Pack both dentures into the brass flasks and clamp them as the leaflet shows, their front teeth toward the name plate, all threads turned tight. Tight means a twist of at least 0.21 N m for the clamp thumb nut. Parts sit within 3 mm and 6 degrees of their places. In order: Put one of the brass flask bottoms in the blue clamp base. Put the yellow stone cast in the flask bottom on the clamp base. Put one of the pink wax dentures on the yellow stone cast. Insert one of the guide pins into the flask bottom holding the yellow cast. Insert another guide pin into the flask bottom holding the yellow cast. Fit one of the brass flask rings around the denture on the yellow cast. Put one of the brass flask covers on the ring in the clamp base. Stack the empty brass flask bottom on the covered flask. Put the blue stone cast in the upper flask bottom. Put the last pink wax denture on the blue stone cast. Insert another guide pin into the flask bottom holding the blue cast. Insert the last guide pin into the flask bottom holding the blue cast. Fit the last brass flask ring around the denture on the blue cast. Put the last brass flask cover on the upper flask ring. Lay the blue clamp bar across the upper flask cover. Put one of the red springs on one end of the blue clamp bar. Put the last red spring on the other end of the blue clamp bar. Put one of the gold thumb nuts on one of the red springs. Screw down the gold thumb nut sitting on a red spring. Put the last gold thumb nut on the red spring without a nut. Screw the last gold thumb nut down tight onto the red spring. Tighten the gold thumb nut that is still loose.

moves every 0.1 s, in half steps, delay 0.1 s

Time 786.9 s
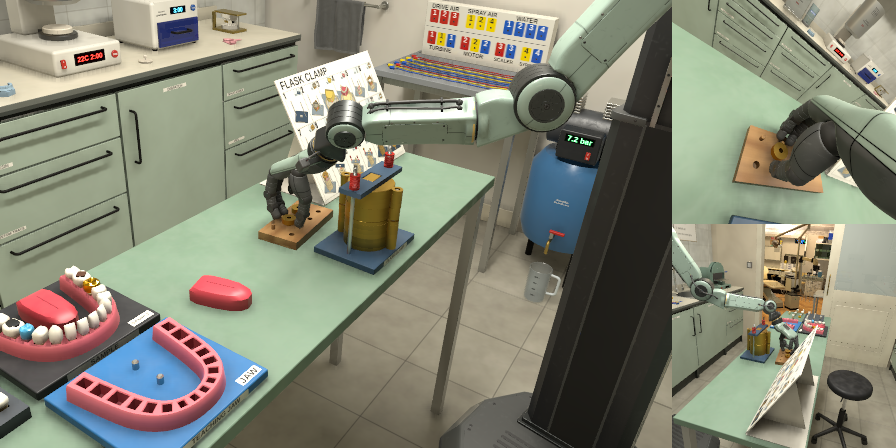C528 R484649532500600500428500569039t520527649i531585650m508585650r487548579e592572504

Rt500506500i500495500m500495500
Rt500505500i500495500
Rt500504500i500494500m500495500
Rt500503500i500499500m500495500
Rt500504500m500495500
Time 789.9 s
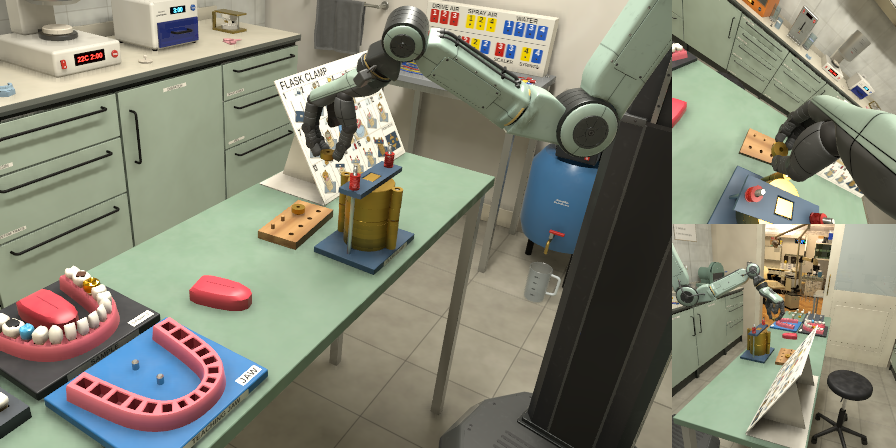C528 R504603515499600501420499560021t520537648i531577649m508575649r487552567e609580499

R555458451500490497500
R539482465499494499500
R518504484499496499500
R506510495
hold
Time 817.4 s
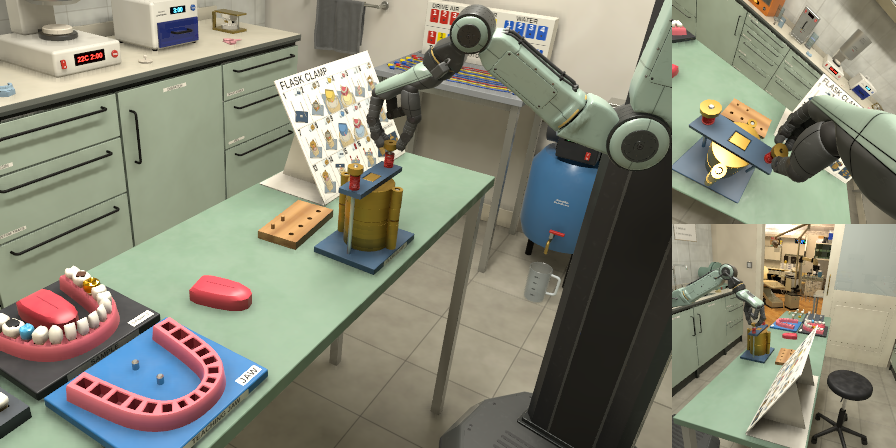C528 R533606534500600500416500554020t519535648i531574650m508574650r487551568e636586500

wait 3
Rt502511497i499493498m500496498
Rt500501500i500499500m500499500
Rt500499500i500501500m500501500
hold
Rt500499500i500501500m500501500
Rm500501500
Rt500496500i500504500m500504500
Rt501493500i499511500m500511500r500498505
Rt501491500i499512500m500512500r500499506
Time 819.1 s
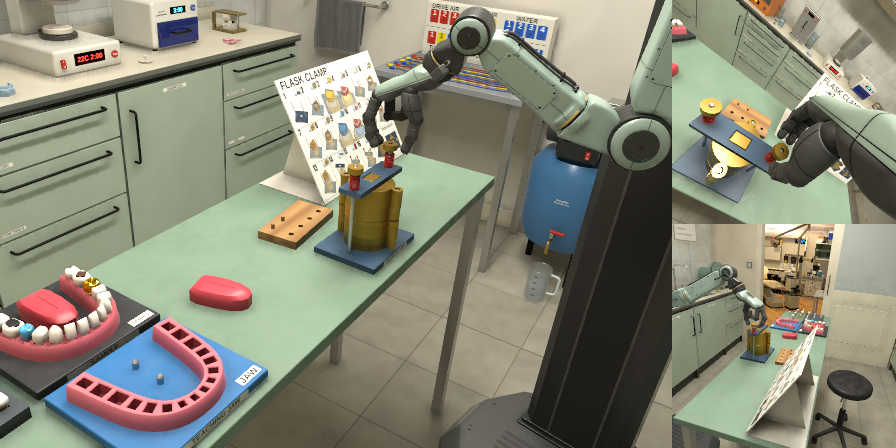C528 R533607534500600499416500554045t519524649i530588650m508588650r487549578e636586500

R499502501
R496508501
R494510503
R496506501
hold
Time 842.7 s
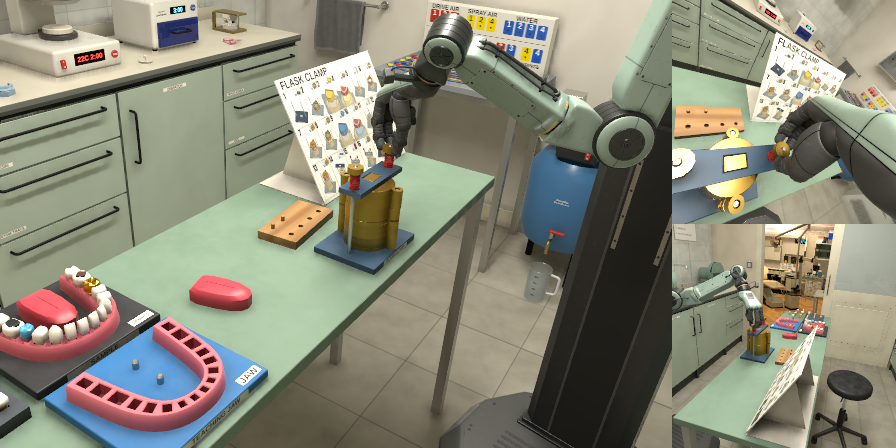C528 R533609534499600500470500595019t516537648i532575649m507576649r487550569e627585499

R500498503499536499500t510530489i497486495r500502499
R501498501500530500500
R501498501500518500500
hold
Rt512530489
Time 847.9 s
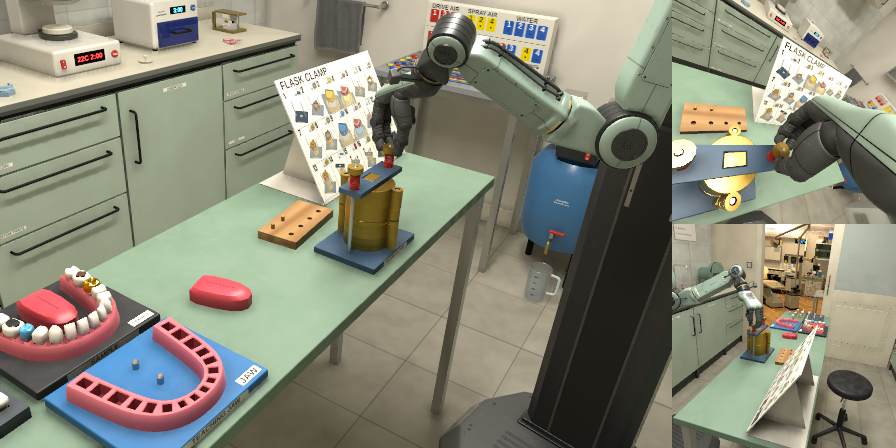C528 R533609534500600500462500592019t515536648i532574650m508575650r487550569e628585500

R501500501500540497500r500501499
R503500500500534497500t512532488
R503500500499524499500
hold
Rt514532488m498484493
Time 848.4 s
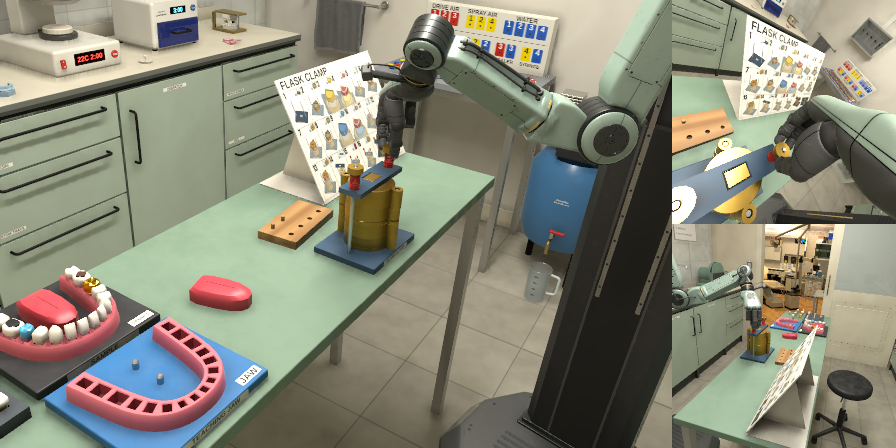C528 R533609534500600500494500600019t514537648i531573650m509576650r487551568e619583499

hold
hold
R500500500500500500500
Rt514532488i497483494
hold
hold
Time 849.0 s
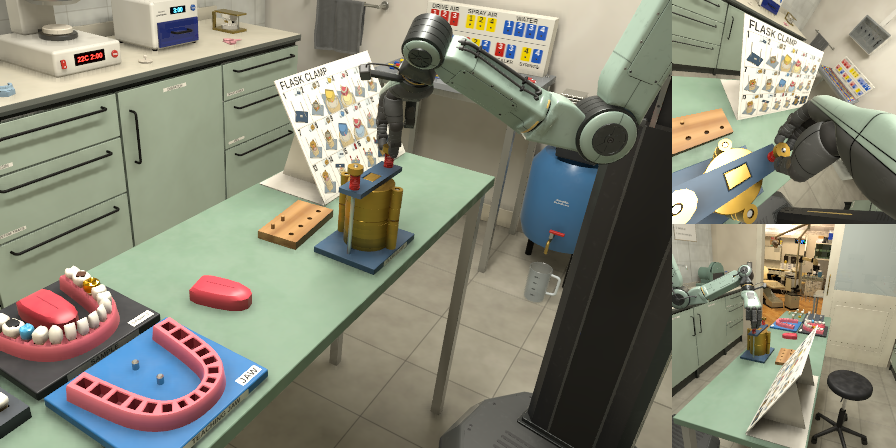C528 R533609534500600500494500600019t515537648i531573650m507575650r487551568e619583499

Rt508520494i497490497m500490496
Rt501504499i499498499m500498499
Rt499500500i500501500m500501500
R503500500t500499500
Ri500501500
Rt501500500i500501500m500501500
Rt500497500i500504500m500504500
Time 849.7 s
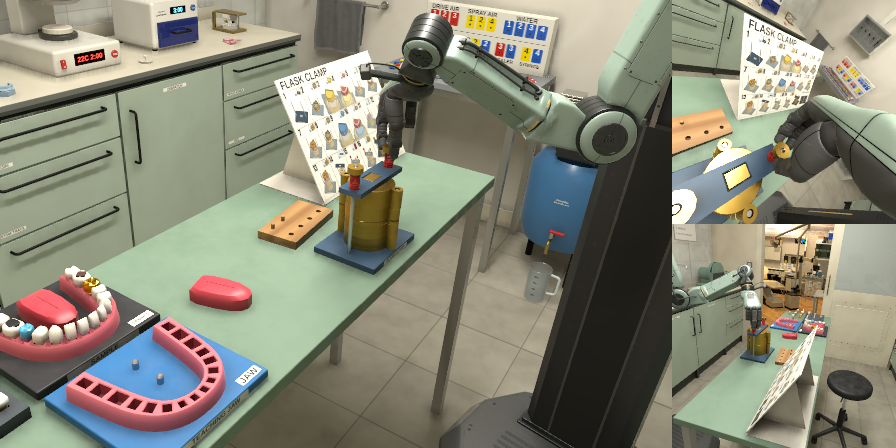C528 R533609534500600500494500600023t515534648i532575650m507577650r487551568e619583499

Rt502495500i499507500m500505500r500498505
Rt503497500r500497507
Ri499502500m501501500r500497508
Rt502501500r500499506
Rr500500504
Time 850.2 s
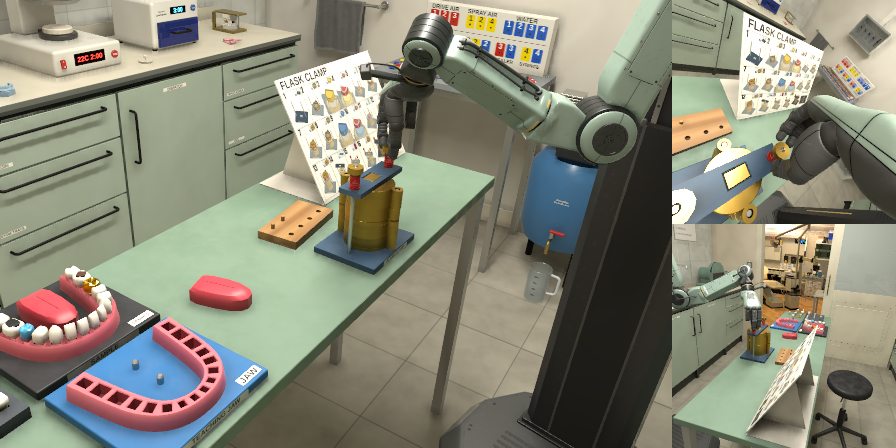C528 R533609534500600500494500600033t518530648i531582650m508582650r487548576e619583499

Ri500499500r500501503
hold
hold
R501498501500480500500t500499500i500501500m500501500
R501498501500456500500
R503500500500438500500
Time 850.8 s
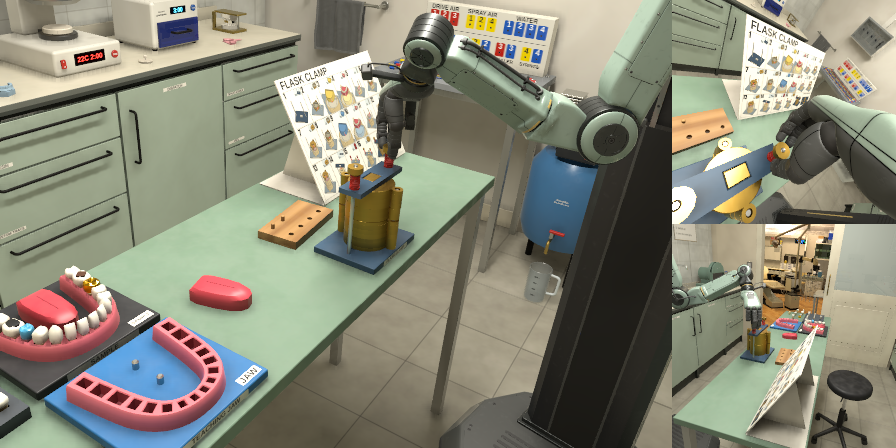C528 R533608534500600500488500599032t519531648i531581650m508582650r487549580e620584499

R503500500500428500500
R501500501501434501500
R500500500500448503500
R500500500499470501500
hold
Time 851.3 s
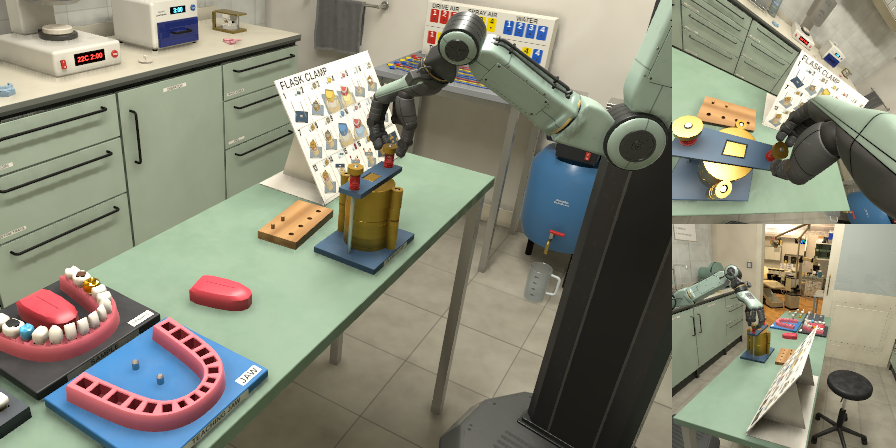C528 R533608534500600500436500576033t519530648i531582650m508583650r487549580e633586500

hold
Rt500501500i500497500m500498500
Rt500504500i500494500m500494500
Ri500494500
Rt500504501i500494500m500494500
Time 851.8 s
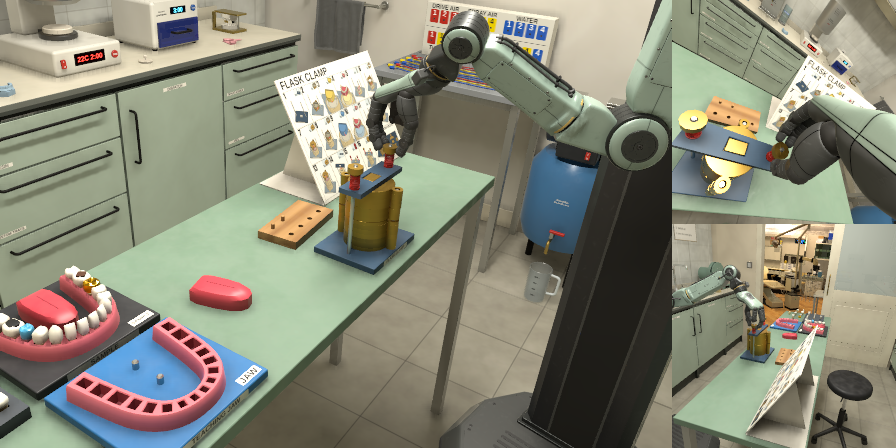C528 R533608534500600500432500574031t519530648i531580650m508581650r487549580e634586500

Rt500504500i500499499m500494499
Rt500499500m500494500
Rt501507498i499494499m500497499
Rt502519494i498488497m499492496r500500497
Rt503529490i498484495m499488493r500500496
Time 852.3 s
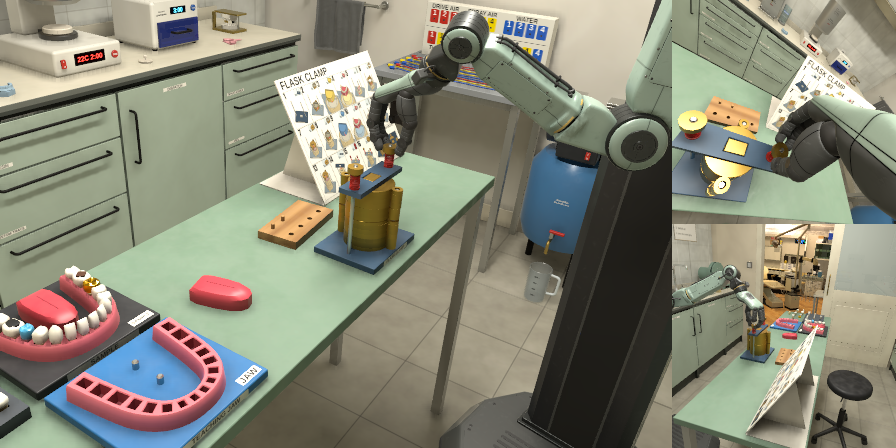C528 R533608534500600500433500574023t519533649i531576650m508574651r487549580e634586500

Rt503527491i498485495m499488494
Rr500500497
R500500500500510500500t503527491r500500497
R500500500500524500500i497485495r500500497
R501500499500534500500t503528490m500488495r500501497
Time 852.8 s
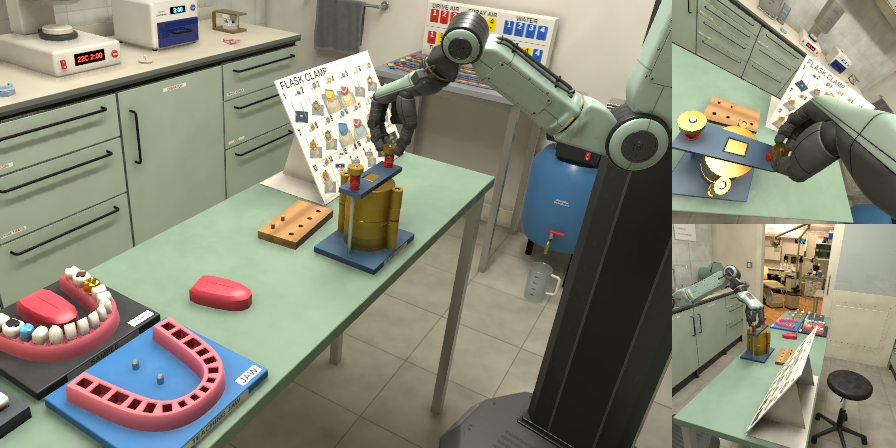C528 R533608534500600500435500576020t519535648i531575650m508573649r487549574e634586500

R501500499501540499500t505529490i497485495r500501497
R501500501501542499500t507531488i497483494m499485493r500501497
R503500500500542500500t509531489m499484493r500501497
R504500502499544499500t511531489
R504500502499542499500t513531489r500501498
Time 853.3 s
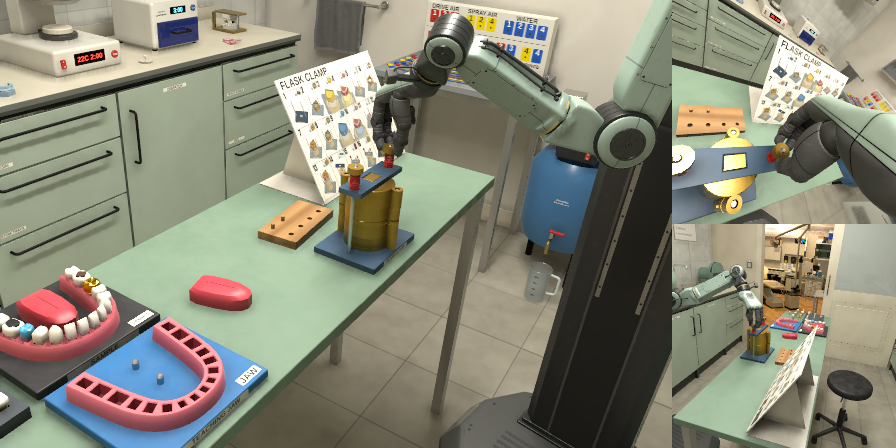C528 R533608534499600500466499594018t513537647i531573650m508575650r487550569e627585499

R503500500499538499500
R503498500500530497500
R503498500501518499500t515531489
hold
Rt516531488
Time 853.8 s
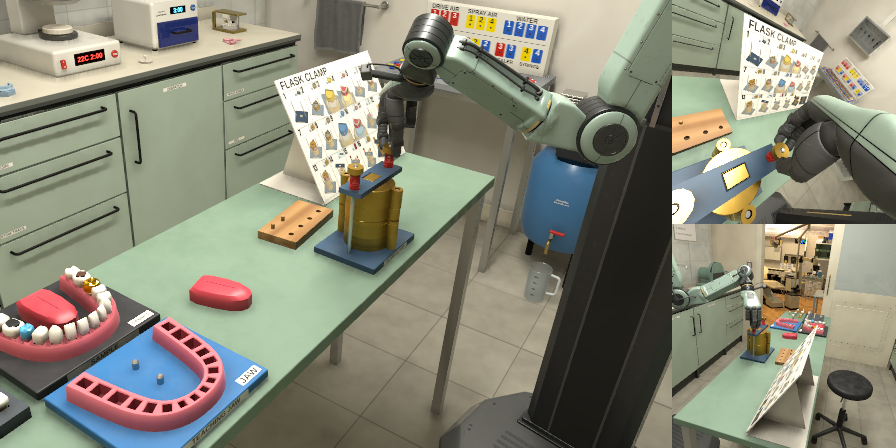C528 R533608534500600501495499600018t512537647i531573650m508573649r487551567e619583499

hold
Rt517532488i496483493
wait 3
Rt518532488
R497498500
hold
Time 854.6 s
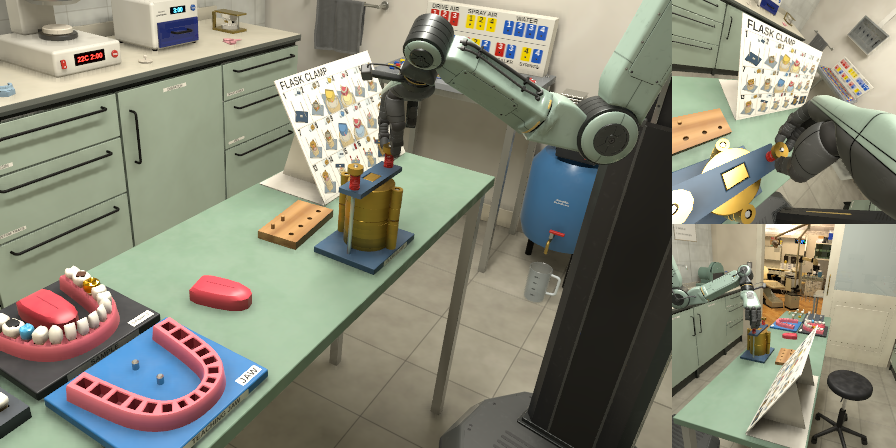C528 R533608534500600501495499600018t514537648i531575650m508573649r487551567e619583499

hold
R500500500500500500500
Rt518532487i497481493
hold
hold
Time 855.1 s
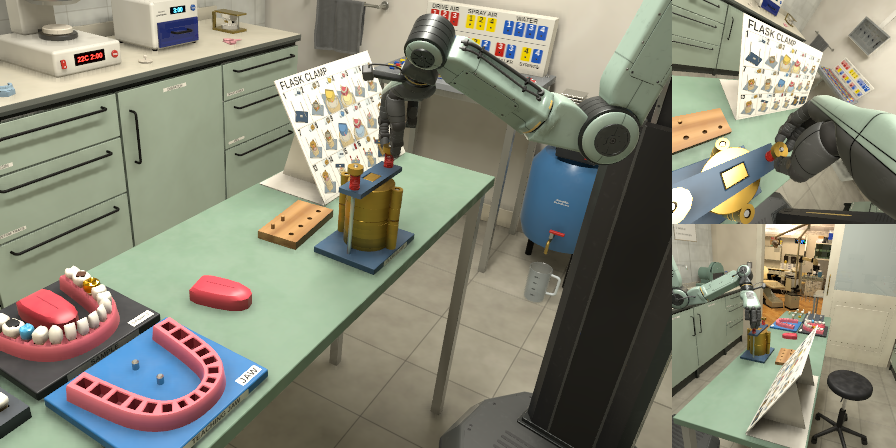C528 R534608534500600501494499600018t516536648i531575650m508572649r487551567e620583499

R497500500t511520494i498488496m499492496
Rt502503500i499498500m500499500
Rt500499500i499500500m500501500
Ri499501500
Rt501500500m500501500
Rt501500500i500501500m500501500
Rt502497500i500504500m500504500
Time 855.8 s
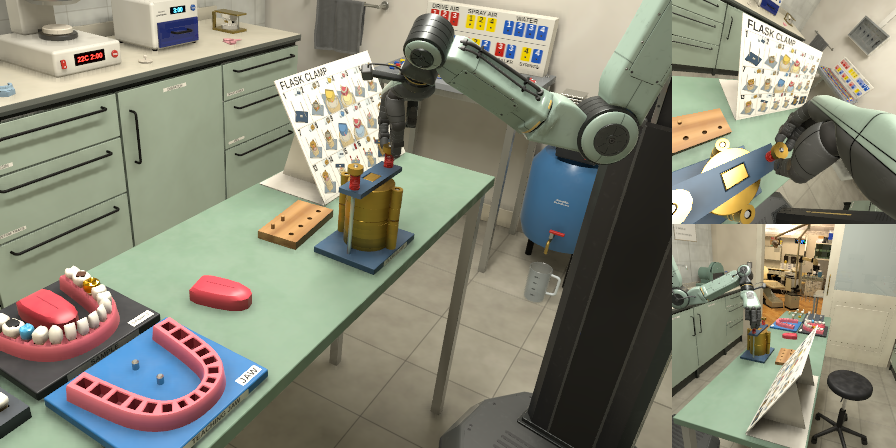C528 R533608534500600501494499600023t514534648i531577650m508574649r487551567e619583499

Rt504496500i500506499m500508500r500498505
Rt505496500i500504499r500499506
Rt503499500i500501500m500503500r500499508
Rr500499507
Rr500499505
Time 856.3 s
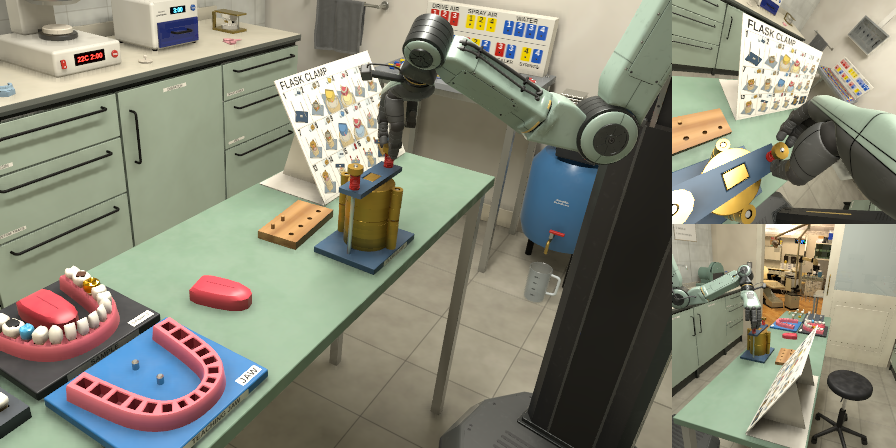C528 R533608534500600501494499600033t519530648i531582650m508582649r487549575e619583499

Rr500499503
Rt500501501
Rr500500501
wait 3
R501500501500502500500
hold
R500500500
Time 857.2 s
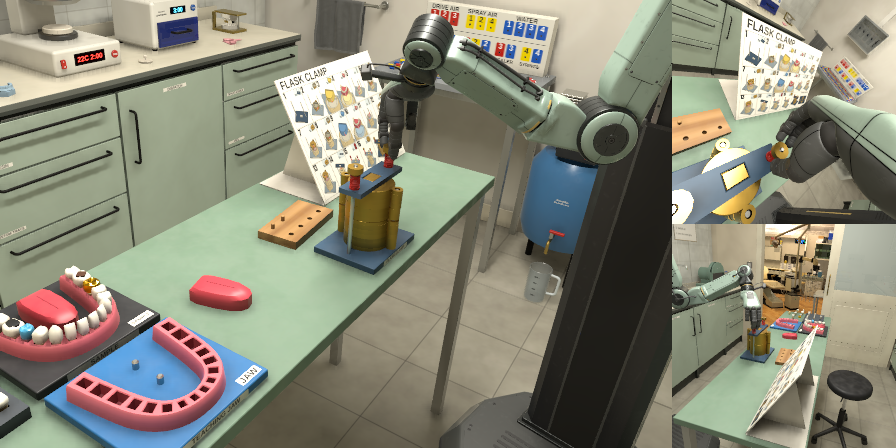C528 R533608534500600501495499600031t519531649i531582650m508581649r487548580e619583499

hold
Rt500499500m500501501
R500488500t500497500i500503500m500503501
R499474499m500503500
R495468494500496500500i500502500
R491470487499492499500
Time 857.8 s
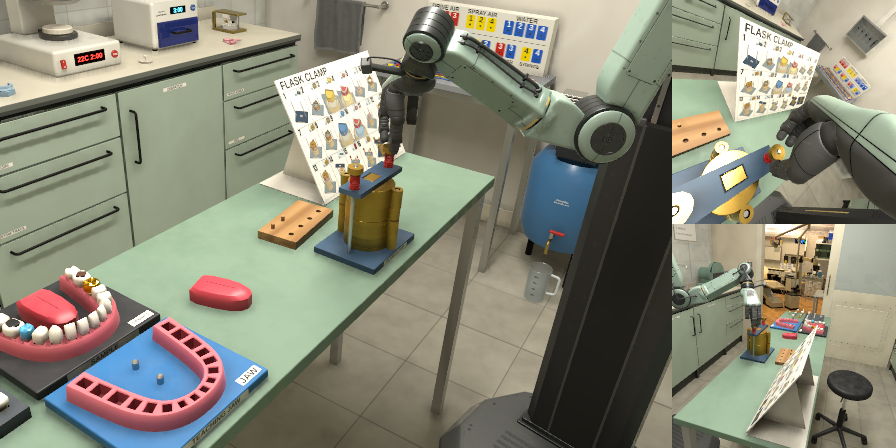C528 R533605534500600501495499600037t519528649i531584650m508584650r487548580e618583499

R482472471499482499500
R470476454499472501500
R465484446499468501500
R462490443500466500500
R462496443500464500500
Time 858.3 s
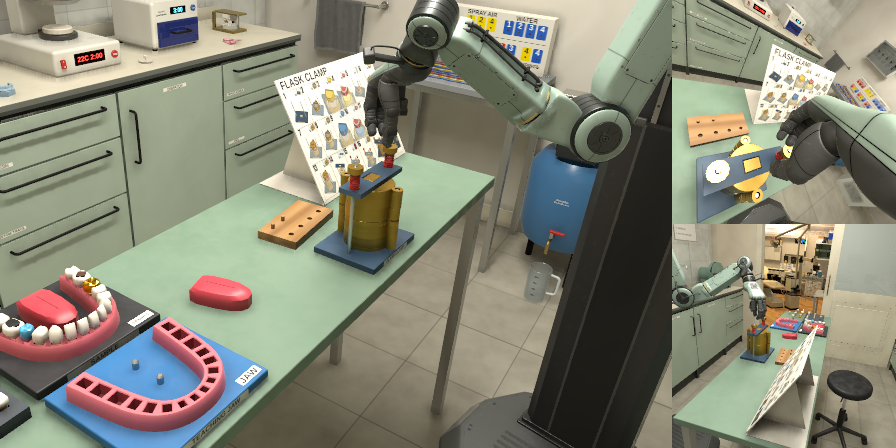C528 R526599523500600500473500596037t519528649i531584650m508585650r487548580e614582498

R462502443499464501500
R463508444499466501500
R466512447499468501500
R474512459499474501500
R482510473499484501500
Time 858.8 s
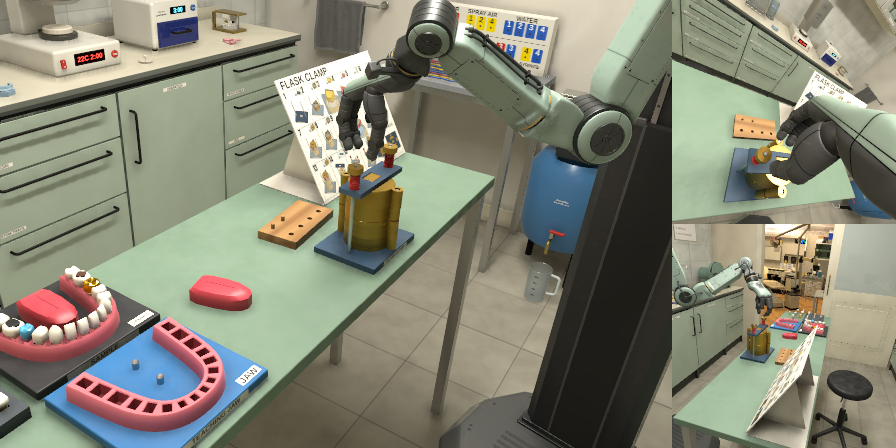C528 R516600508501600500443500582037t519528649i531584650m508585650r487548580e613582495

R491508487499492501500
R499508496
R503514500
R500524500
R500526500
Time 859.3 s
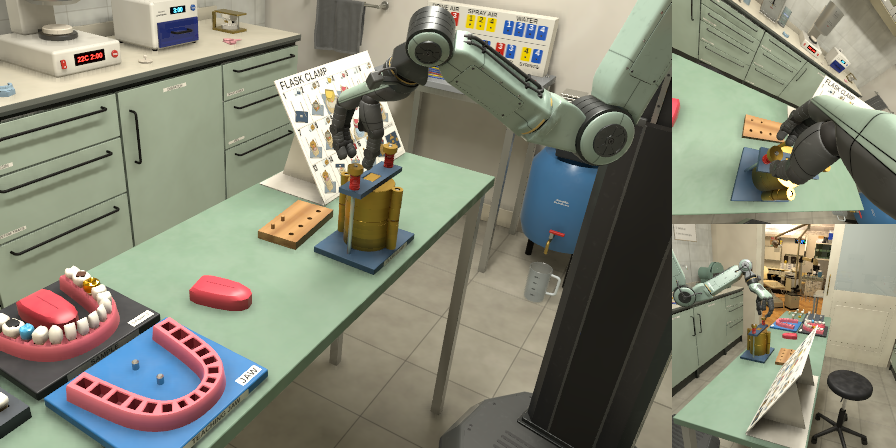C528 R515604505500600500439500579037t519528649i531584650m508585650r487548580e614582494

R500526500500498500500
R500516500500476500500
R501506501500450500500
R501500501499436501500
R501498501499432501500
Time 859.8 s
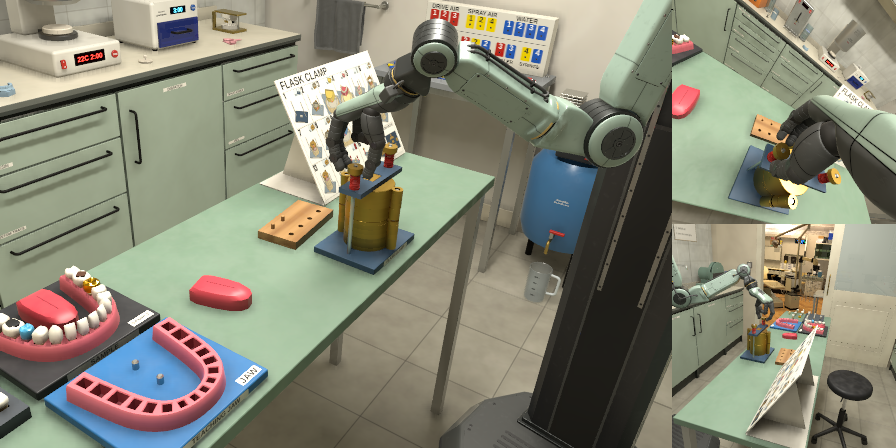C528 R514608505501600500421501561037t519528649i531584650m508585650r487548580e619583496

R501498501500432503500
R500500500500432503500
R499500499500432500500
R500500500500432500500
R500498503499432501500
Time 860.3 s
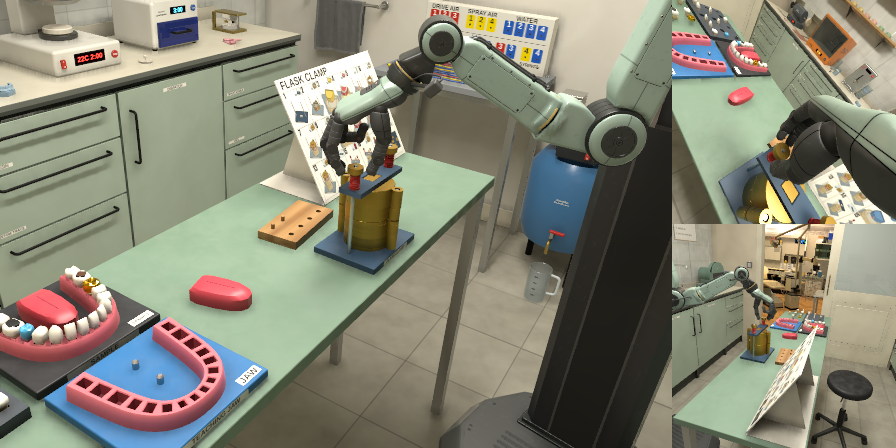C528 R515608505500600500400500507037t519528649i531584650m508585650r487548580e624584500

R499498501497432500500
R500500500499430499500
R500500500500426500500
R500500500500420500500
R500500500499422499500
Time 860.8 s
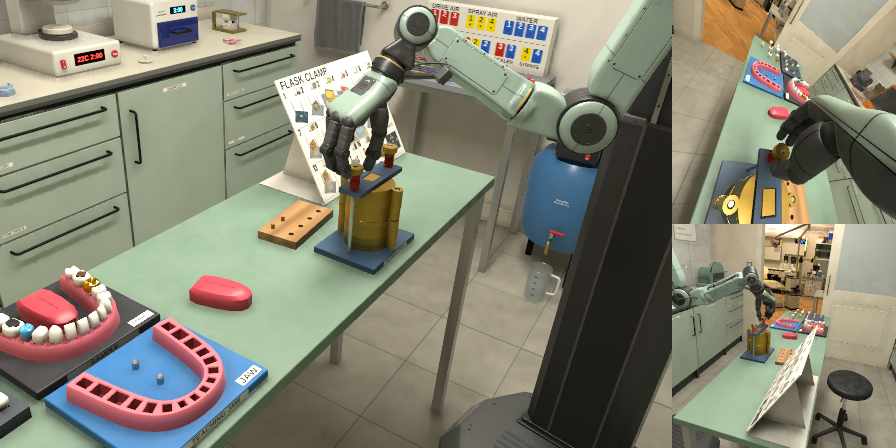C528 R515608505500600500423500437037t519528649i531584650m508585650r487548580e614582506

R499498501499428499500
R500498500499444499500
R501498501499472499500
hold
hold
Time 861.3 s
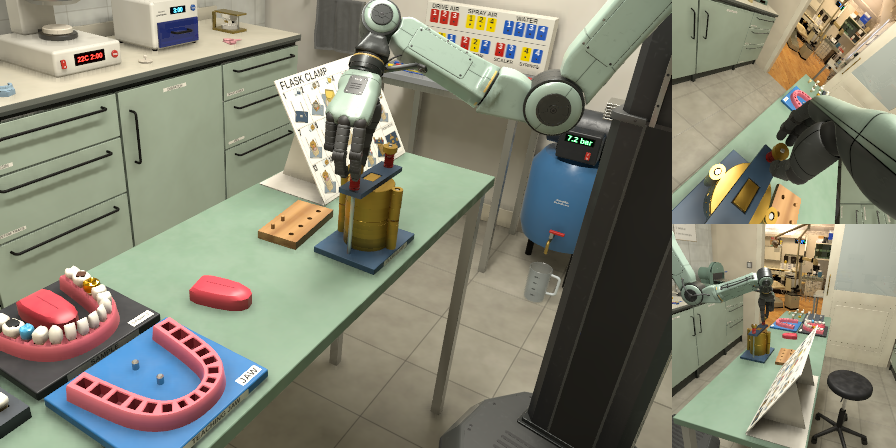C528 R514608506500600499461499408037t519528649i531584650m508585650r487548580e600576511

hold
R500500500500502500500t500505500i500497500m500497500
Rt500507500i500495500m500495500
R499502499500504500500t500507500i500495500
Rt500506500i500495500m500495500
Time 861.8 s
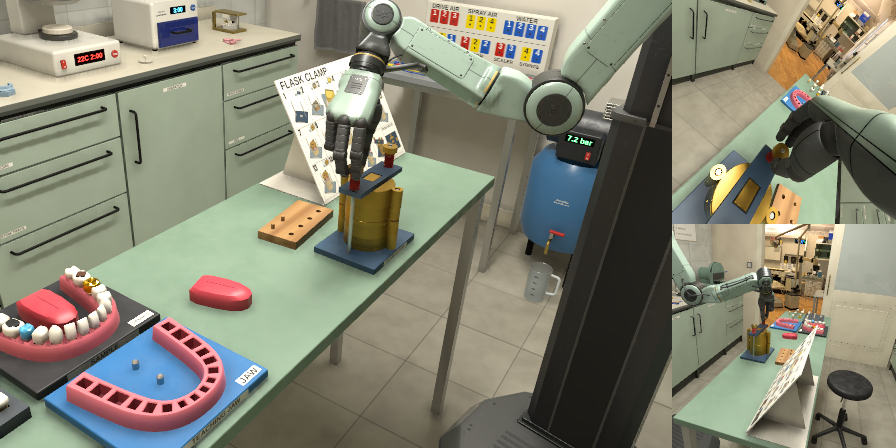C528 R515608506500600499460499408030t519532649i531581650m508582650r487548580e600576512

R501500499500502500500t500500499i500495500m500495500
R500500500500502500500i500495500m500495500
Ri500495500m501500500
R500500500500506500500t501508499i500498499m500498499
R500500500500526500500t502521495i499493497m499493497r500500497
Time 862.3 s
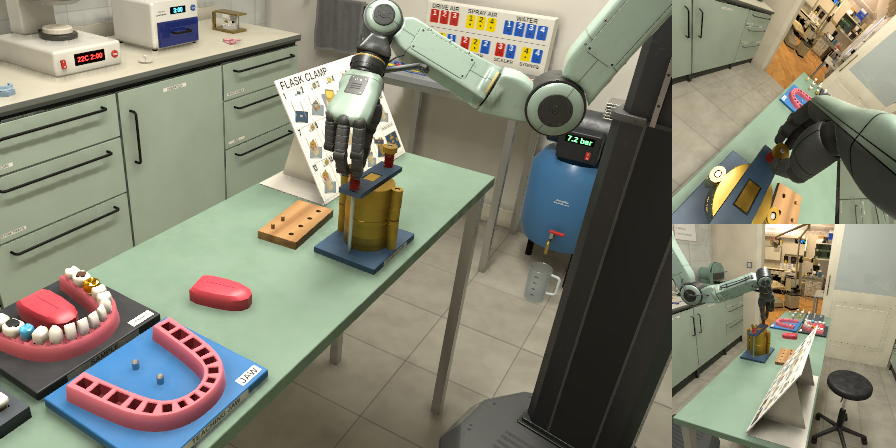C528 R514608505500600499458499409024t519532649i531575650m508576650r487548580e601576511

R500500500500548500500t503526493i498491497m499490496r500500496
R501500499500566500500t503525492i498489497m499489496
R500500497500578500500t505526491i498488496m500488495r500500497
R499500499500572500500r500500497
R499498499501558501500t507529489i497487495m500486494r500500497
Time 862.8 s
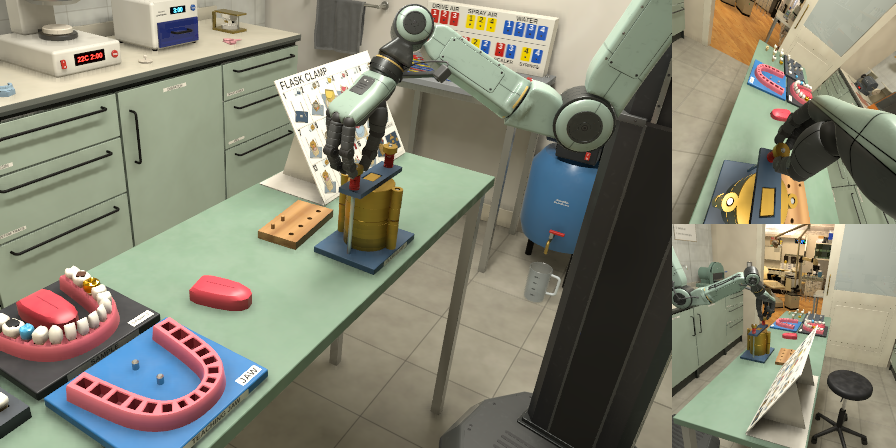C528 R515608506500600499416500445020t516536648i531574650m508576650r487549575e613581507

R499498499501532501500t507532488i497486495m499485493r500501497
Rt508532488r500501497
R500498500500502500500r500501497
hold
Rr500501498
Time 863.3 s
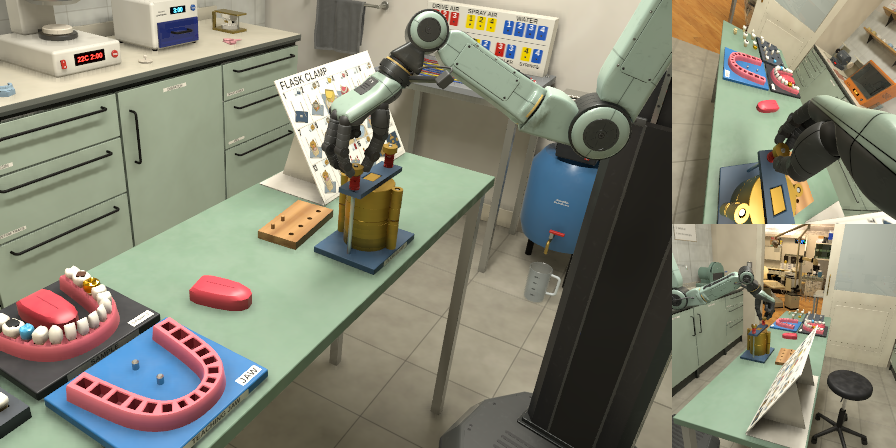C528 R515608505500600499407499463019t517536648i531574650m508576649r487550570e619583504

R500498500501502499500
R499498499501514499500r500501498
R499498499500526500500
R500498500500536500500
R500498500500544500500
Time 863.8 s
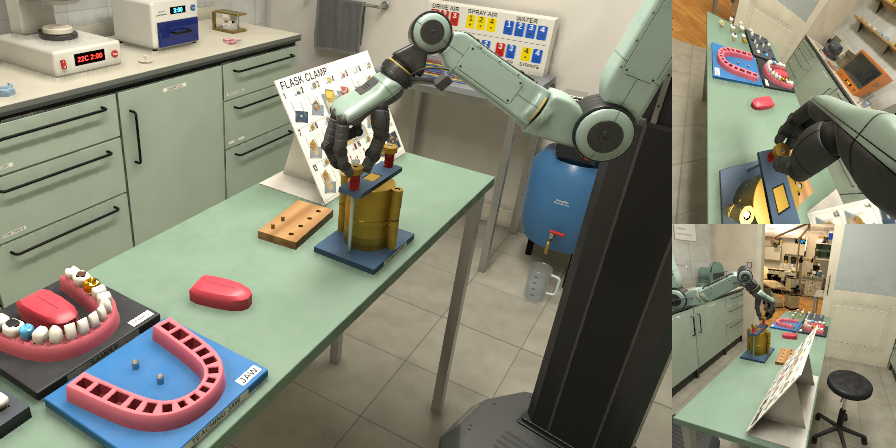C528 R515608505500600499403500476019t517536648i531574650m508576649r487551567e620583503

R500498500501548501500
R500498500501546501500t509532488r499501500
R500498500500540500500
R500498500500532500500
R500498500501520499500
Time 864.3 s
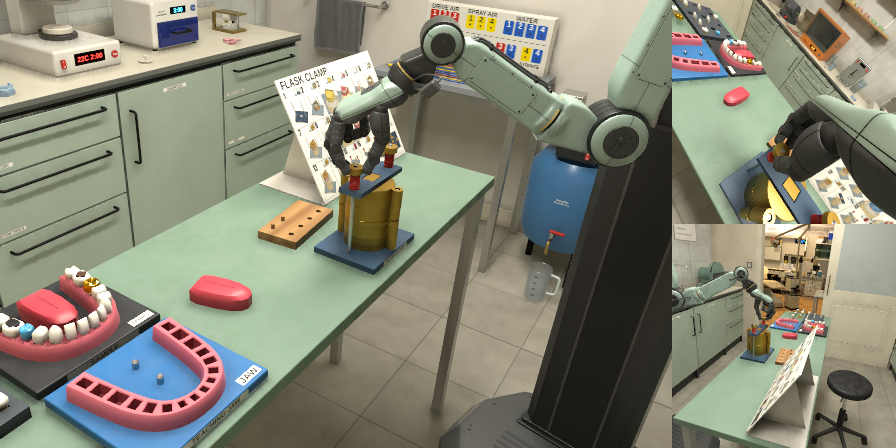C528 R515608505500600499401500516020t517536648i531574650m508576649r486552567e624584500

hold
hold
R500498500500514500500
R500498500500528500500t510532488i497485494
R500498500500538500500
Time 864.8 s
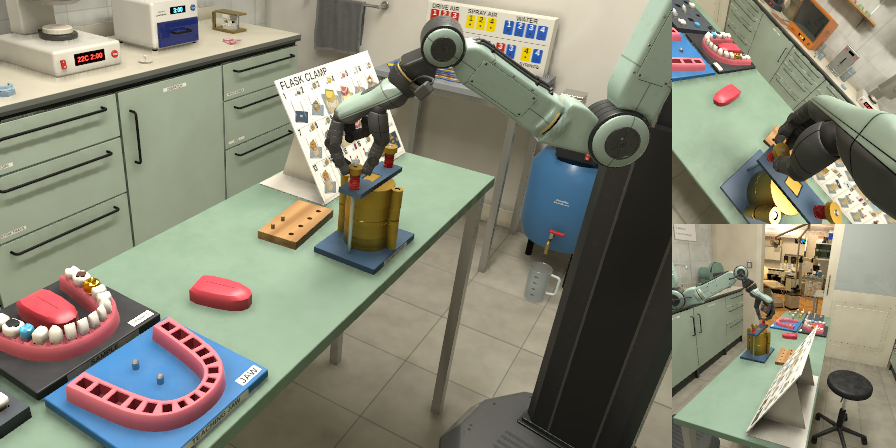C528 R515608505500600500403500525020t517536648i531574650m508576649r486552567e624584499

R500498500500544500500
R500498500500546500500
R500498500500546500500
R500498500501542499500
R500498500501532499500
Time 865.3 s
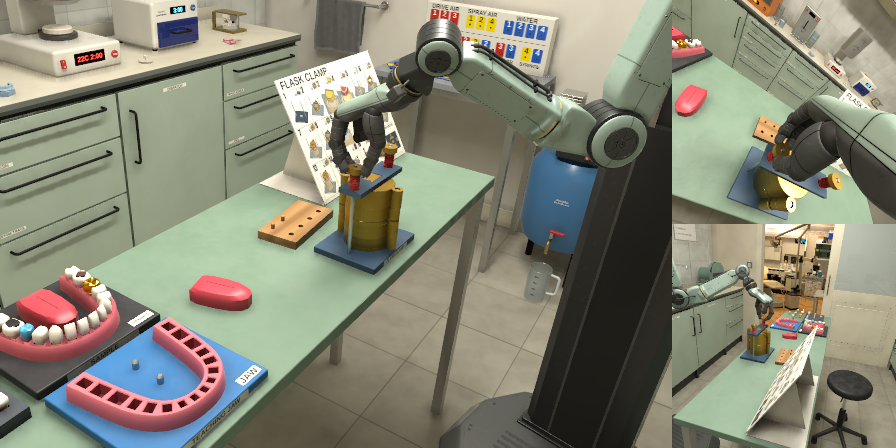C528 R514608505500600499421500561020t518536648i531574649m508576649r486552567e621584496

R500498500500518500500
hold
Rt511532488i497485495
hold
R501498501500504500500
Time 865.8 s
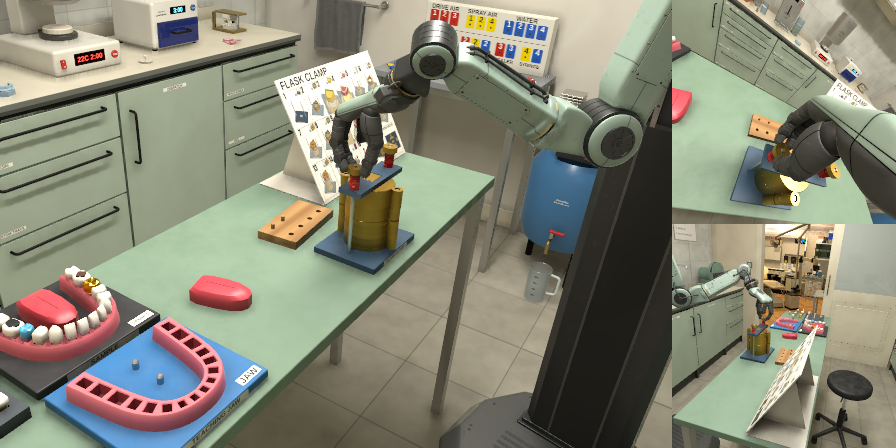C528 R514608505500600500430500572020t517536648i531574649m508576649r486552567e618583495

R501498501500520500500
R500498500500538500500
R500498500500550497500
R500498500500558497500
R500498500500554500500
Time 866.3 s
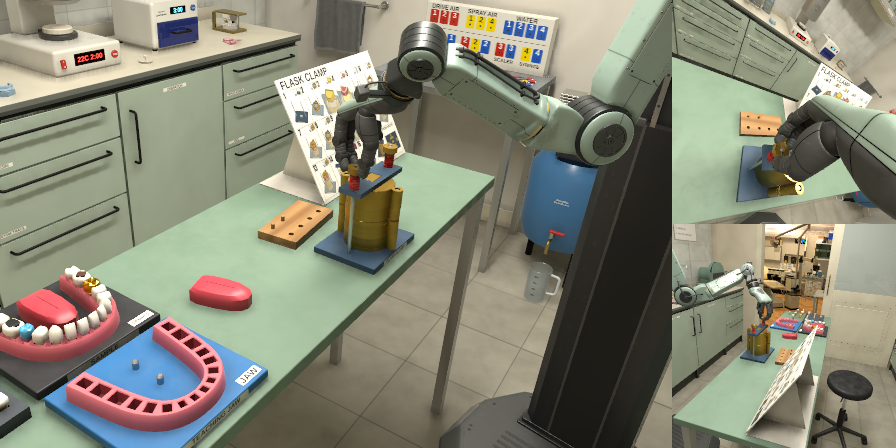C528 R514608505500600499455501589020t518536648i532574650m508576649r486552567e613582493

R500498500500544500500
R501498501501526499500t512532488m499484493
hold
hold
Rt510525492i497488496m499488495
